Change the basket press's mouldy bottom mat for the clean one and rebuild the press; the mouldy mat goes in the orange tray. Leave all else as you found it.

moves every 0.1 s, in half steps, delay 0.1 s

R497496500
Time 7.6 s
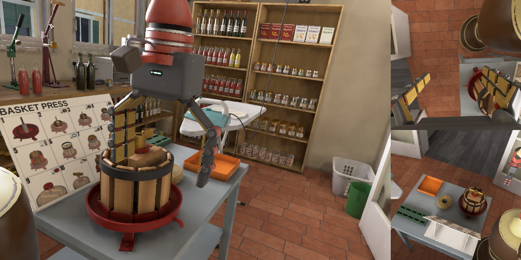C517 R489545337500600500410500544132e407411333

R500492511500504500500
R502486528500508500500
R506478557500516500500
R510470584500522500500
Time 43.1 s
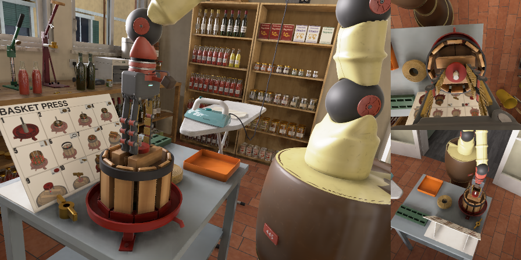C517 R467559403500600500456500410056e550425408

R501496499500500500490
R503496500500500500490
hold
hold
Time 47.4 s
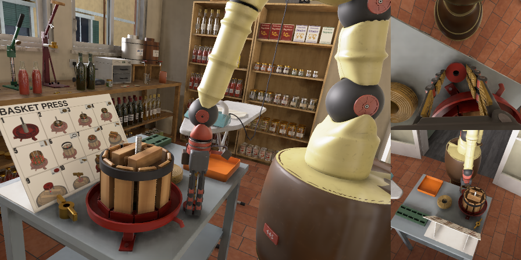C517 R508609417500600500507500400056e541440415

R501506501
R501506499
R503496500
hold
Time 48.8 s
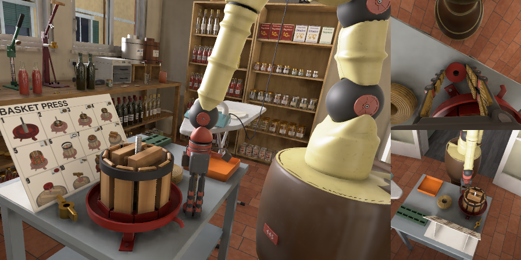C517 R508609417500600500507500400064e541441415

R501496499500500500540
R503496500500500500540
R503496500500500500539
hold
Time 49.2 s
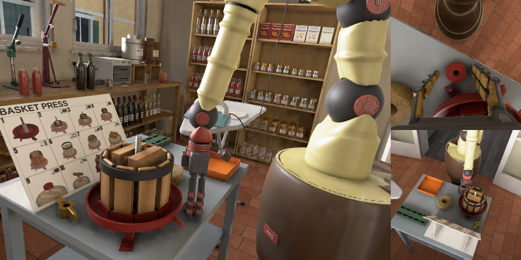C517 R507609417500600500507500400098e541441415

hold
hold
hold
hold
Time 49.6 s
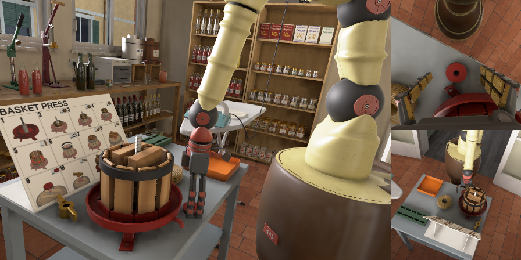C517 R508609417500600500507500400124e541441415

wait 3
R501492499
R501478499
R501454501
R501428501
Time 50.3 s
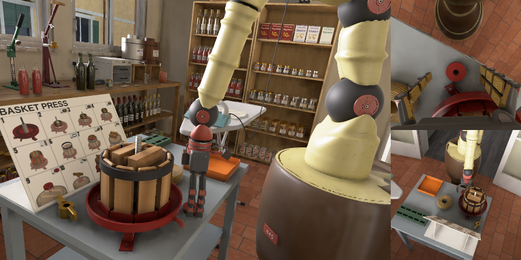C517 R507605417500600500507500400124e544438414

R503406500
R501394499
R499388499500502500500
R490386498499504499500
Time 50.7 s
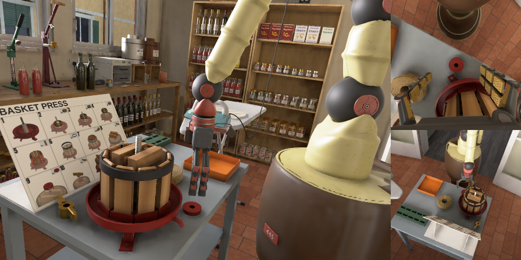C517 R507585417499600500507500400124e560425413

R479384495499508499500
R465386492500512497500
R451390488501516499500
R437398485500520497500
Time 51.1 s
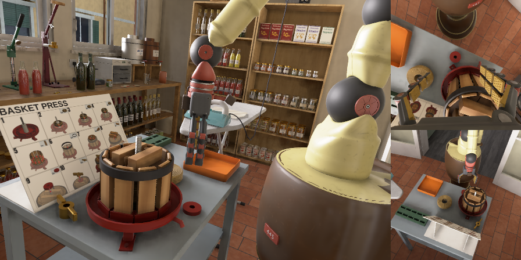C517 R501563415499600500499500400124e573417412

R423408482499526499500
R410422480499530499500
R400434478500532500500
R396448476500532500500
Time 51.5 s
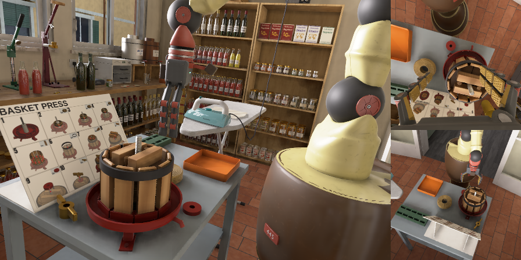C517 R483547411500600500480500402124e569417410

R400460478500532500500
R410482480499530501500
R427512483499524501500
R450538487499518501500
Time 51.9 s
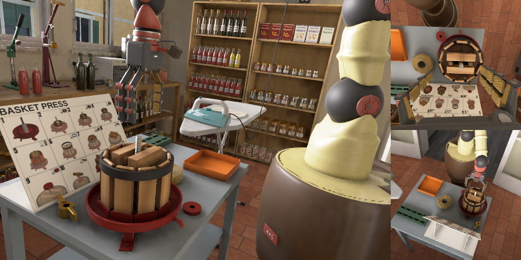C517 R464543407501600500460501408124e555421409

R475550493
R494548497
R504534502
R504520502
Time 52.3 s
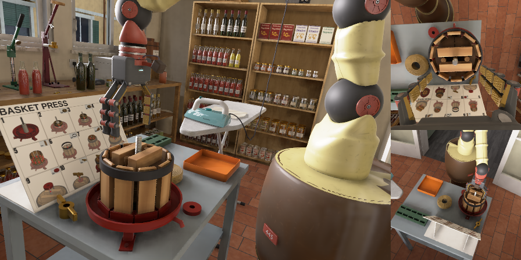C517 R461553406501600500456500410124e549425409

R503508500
R503504500
hold
R503498500
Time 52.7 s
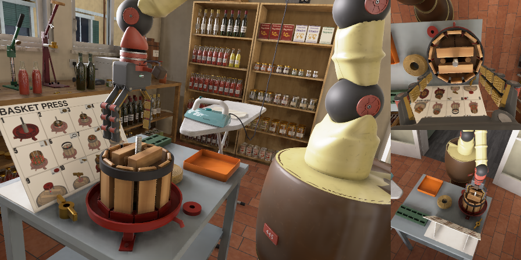C517 R461555406500600500456500410124e548426409

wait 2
R503518500
R503538500
R503550500500502500500
R500540500
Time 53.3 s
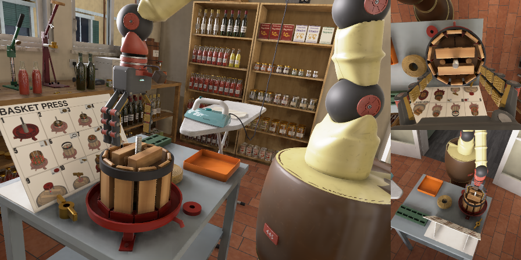C517 R461560406500600500456500410124e545428409

R503524500501500501500
hold
hold
hold
